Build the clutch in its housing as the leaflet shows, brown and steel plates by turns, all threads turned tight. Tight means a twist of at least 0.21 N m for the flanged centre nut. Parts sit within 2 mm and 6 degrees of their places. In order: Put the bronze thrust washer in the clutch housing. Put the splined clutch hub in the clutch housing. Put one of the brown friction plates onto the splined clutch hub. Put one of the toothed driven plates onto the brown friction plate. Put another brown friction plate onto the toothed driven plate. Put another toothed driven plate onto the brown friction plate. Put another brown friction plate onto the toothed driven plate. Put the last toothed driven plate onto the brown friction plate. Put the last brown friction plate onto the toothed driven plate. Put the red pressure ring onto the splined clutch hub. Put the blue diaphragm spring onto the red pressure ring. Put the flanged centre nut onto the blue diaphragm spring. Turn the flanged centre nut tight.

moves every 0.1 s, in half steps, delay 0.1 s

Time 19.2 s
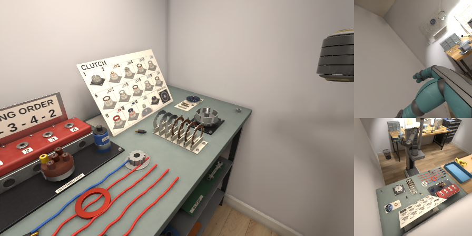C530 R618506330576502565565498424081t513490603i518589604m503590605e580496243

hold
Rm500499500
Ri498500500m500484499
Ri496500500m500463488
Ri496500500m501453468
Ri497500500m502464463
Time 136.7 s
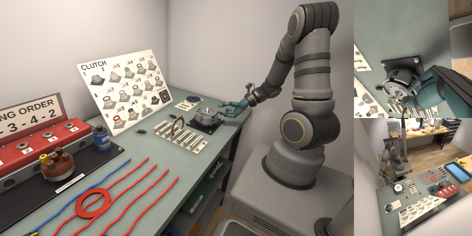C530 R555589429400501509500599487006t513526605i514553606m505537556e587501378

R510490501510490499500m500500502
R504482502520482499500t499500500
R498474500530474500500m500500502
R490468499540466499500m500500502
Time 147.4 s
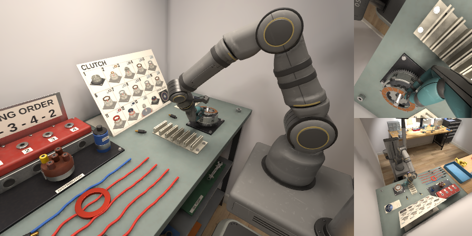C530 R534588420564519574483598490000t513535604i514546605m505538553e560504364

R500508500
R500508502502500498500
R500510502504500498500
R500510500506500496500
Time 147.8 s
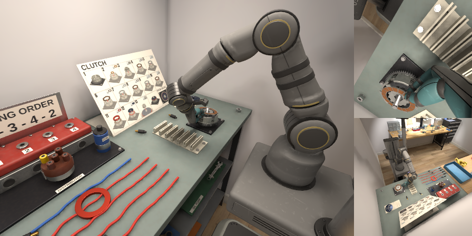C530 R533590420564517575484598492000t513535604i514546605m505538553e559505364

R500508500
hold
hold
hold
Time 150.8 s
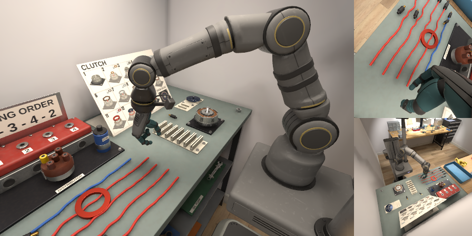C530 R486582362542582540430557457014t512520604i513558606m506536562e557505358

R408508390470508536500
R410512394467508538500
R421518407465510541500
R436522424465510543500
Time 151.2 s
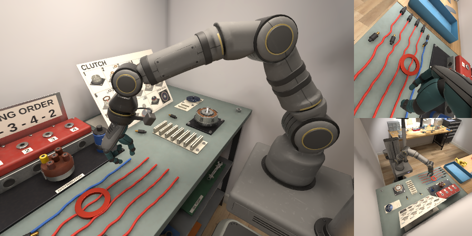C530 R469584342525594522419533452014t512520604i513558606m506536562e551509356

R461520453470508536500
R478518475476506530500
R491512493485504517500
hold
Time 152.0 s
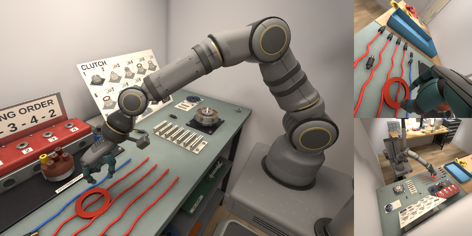C530 R459588330500600500411500454014t512520604i513558606m506536562e551510359

R506568502
R504564504
R504550504
R502538502
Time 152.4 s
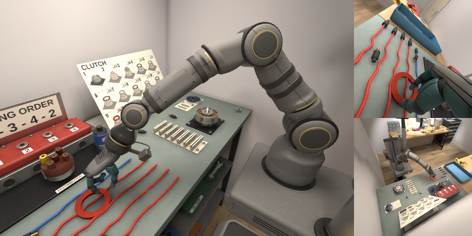C530 R459599330500600500411500453014t512520604i513558606m506536562e547513360

R502528502
R502524502
R500514502
R500506502
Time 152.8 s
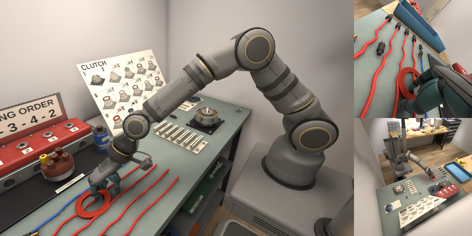C530 R459605330500600500411500454014t512520604i513558606m506536562e545515361

hold
hold
Rt500505500i500495500
hold
Rt500505500i500494500
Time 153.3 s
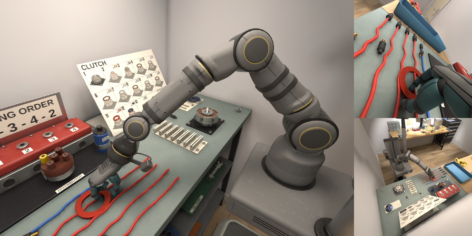C530 R459606330500600500411500454011t512522604i513556606m506536562e545516361

Rt500504500i500494500
Rt500504500i501493500
Rt500504500
Rt500505499i501492498
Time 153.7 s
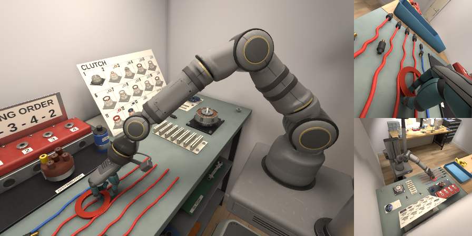C530 R459606330500600500411500454005t513526605i513552606m506536562e545516361

Rt502516494i503481492m500500498
R502490502t503525489i505473486m500500497
R502470502t503522490i505478489
R500460502t502522491i504480490m500500497
R500470502498500502500i504479490m500500497
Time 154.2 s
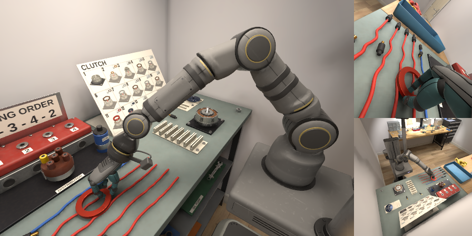C530 R460603330500600500411501453002t513528604i513549605m506536560e545515361

R500486502t503523490i505476488
Rt503524490m500500497
R500496500500500500500
Rm500500497
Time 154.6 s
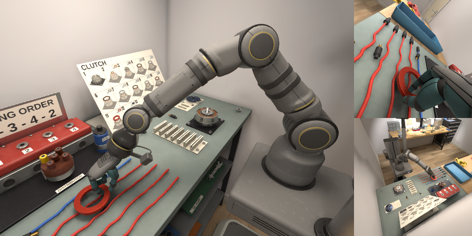C530 R459601330500600500411500454002t512528604i513549605m506536557e547513361

hold
Rt503522491
Ri504477489m500501499
hold
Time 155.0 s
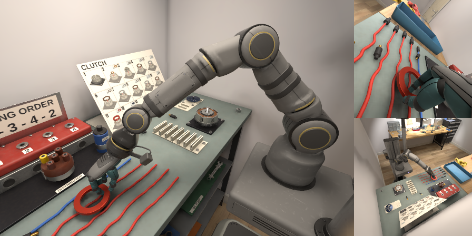C530 R459600330500600500411500453002t512528604i513549605m506536554e547513361

hold
R502498502
hold
hold
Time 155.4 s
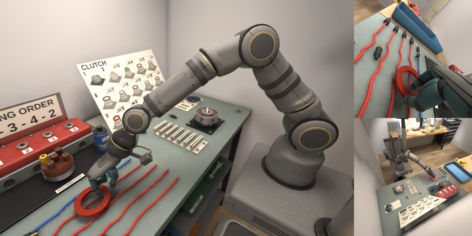C530 R459600330500600500411500454003t511528604i515549606m506537553e547513361

hold
R516480521500512500500t506522491m500501499
R533464542500522500500
R561454570500528500500
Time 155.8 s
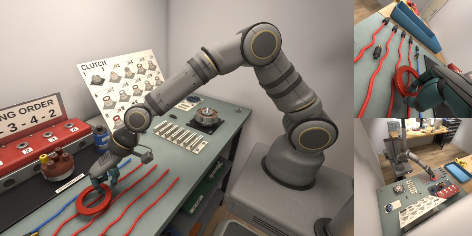C530 R461599332500600500410500457003t512528604i515549606m506538553e548512361

R581456590500528500500
R596460603500526500500
R600464607500522500500
R602470609500520500500
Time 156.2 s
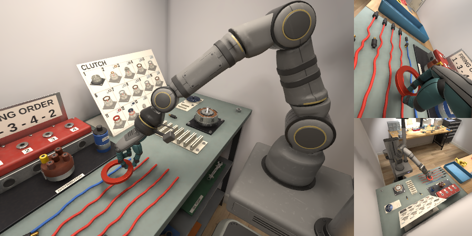C530 R473592345499600500404499471003t512528604i515549606m506538553e563502362

R602472609500518500500
R604476611500518500500
R604476609500518500500
R602478609500516500500
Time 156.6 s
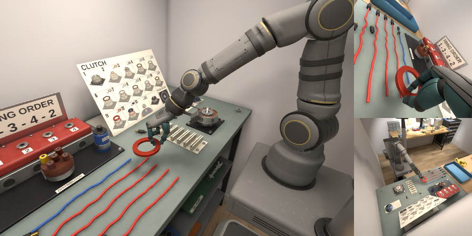C530 R491587365499600500401499483003t513528604i515549606m506538552e580496359

R600476609500516500500t506522491
R600478609500516500500
R602478609500516500500
R602480609500516500500
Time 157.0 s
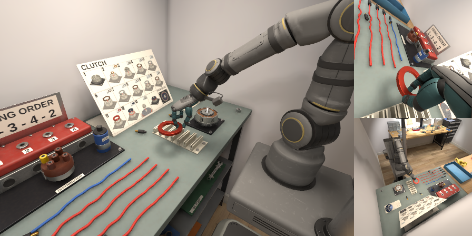C530 R511582387498600500400498495003t515528604i515549606m506538552e588495348

R602482611500518500500
R602484611500520500500
R604488611500520500500
R604492611500522498500
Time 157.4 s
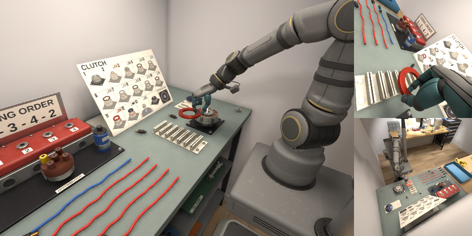C530 R530579406497600500400497507003t517528604i515549606m506538552e589495347

R600498607500526500500
R582510588500528500500
R561524566500528500500t500522490
R533540536500520498500
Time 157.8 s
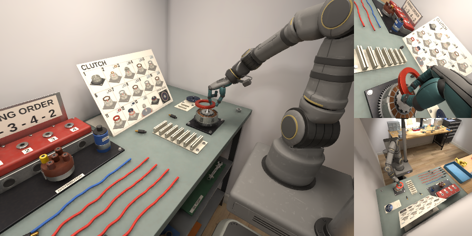C530 R546580424497600500403497523003t517528604i515549606m506538552e590495354

R513548515
R502536504
Rt501523490i503476488
R498504500
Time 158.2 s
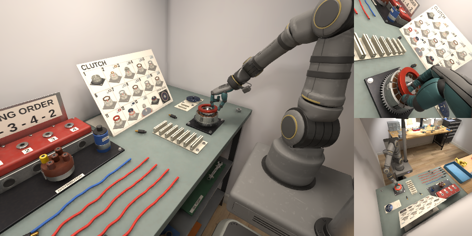C530 R549586427498600500404498529003t516528604i515549606m506538552e590495360

Rt501524490i504475488
hold
hold
Rt501522490i505475488
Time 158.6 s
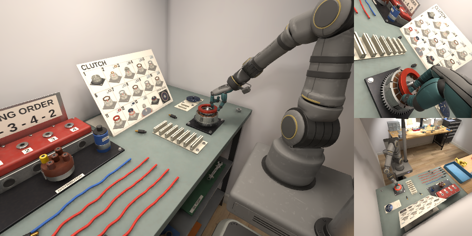C530 R549587427498600500404498529003t516529604i513550606m506538552e590495360

Rt500521491i505476488
hold
R498500502
Rt500520492i505477489
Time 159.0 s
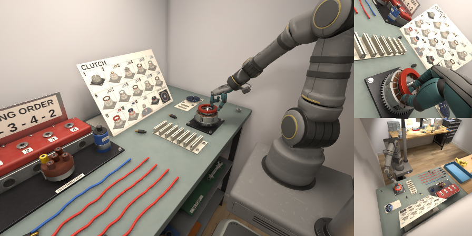C530 R549587427498600500404498529003t516529604i513550606m506538552e590495360

hold
hold
R498504496506500500500
R497510492510500499500
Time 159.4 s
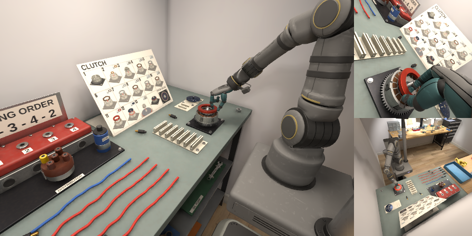C530 R549587427498600500404498529003t515528604i513550606m506538552e590495361

R499510492510500499500
hold
Rt499520491
hold
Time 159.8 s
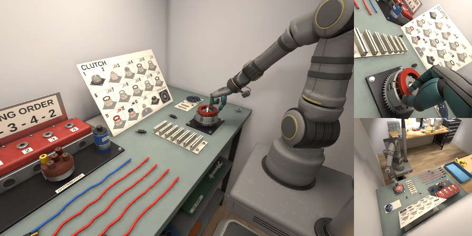C530 R549589426498600506404497529003t515528604i513550606m506538552e590495359

hold
R498500502500500498500t501522491i505476488
R498500504498500498500t502523490i505474487
R498502502
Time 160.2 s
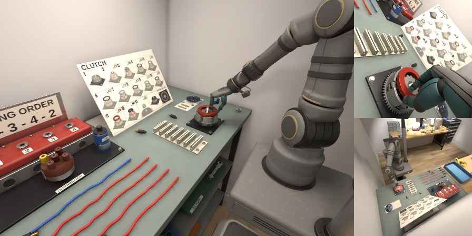C530 R549589426499600506404497529003t513528604i513550606m506538552e590495359

R500504502
R500506500
R500506500
hold
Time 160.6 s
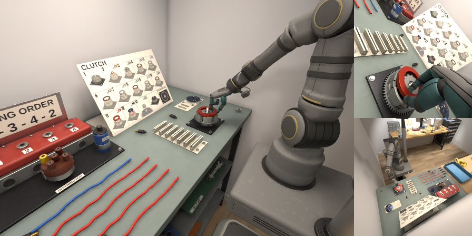C530 R549590426499600505404498529003t512528604i514549606m506538552e590495360

hold
hold
R500498504
R500496506t503523491i504475488
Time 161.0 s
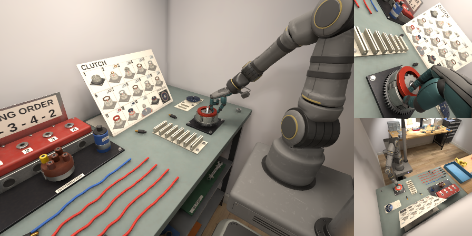C530 R549590426499600505404498529003t512528604i514549606m506538552e590495360

R501494508500500498500
R501494508
R500496506t504522491i504476488
Rt504521492i503477489
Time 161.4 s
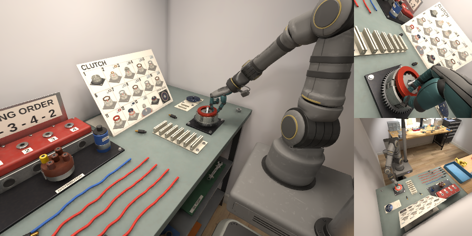C530 R549589428500600505404499529003t511528604i514549606m506538552e590495360

Rt504520492i503478489
R500498502i503478490
Rt504519492i502479490
hold
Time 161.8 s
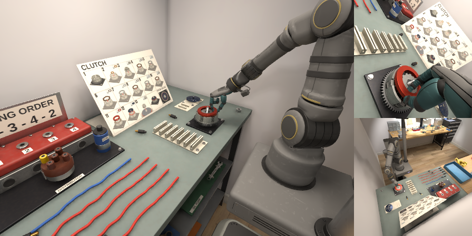C530 R549589428500600505404499529003t512528604i515549606m506538552e590495361

R500498502498500504500
R500496504494500506500t505521492i502477489
R500496506494500506500t505522491i502476488
R500498506496500504500
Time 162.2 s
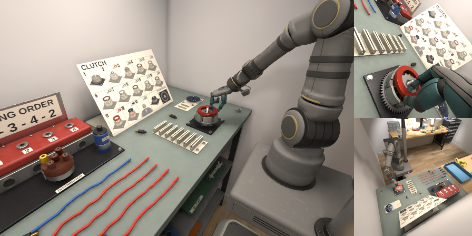C530 R549589428498600504404497529003t512528604i515549606m506538552e590495361

hold
hold
Rt505522491i504477489
hold
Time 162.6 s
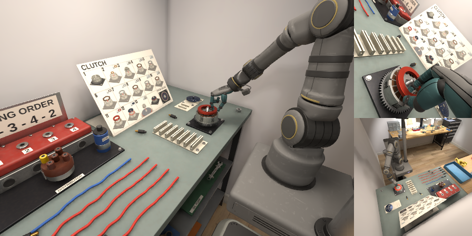C530 R549588429496600502404496529003t513528604i514549606m506538552e590495362

hold
hold
R500500498
R500500496502500500500
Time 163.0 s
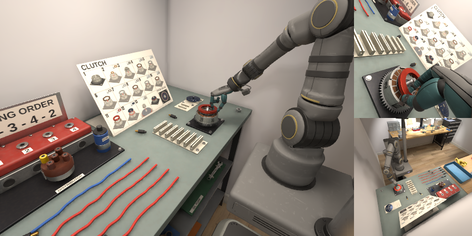C530 R549588429496600502404496529003t516528604i513549605m506538552e590495362

R500502496t500522491
hold
R498500500
hold
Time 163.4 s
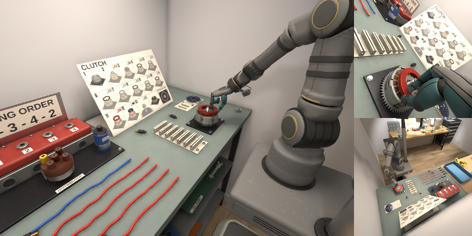C530 R549589428496600503404496529003t516528604i513549605m506538552e590495362

hold
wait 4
Rt499522491
R500500500500500498500
R500500498502500498500
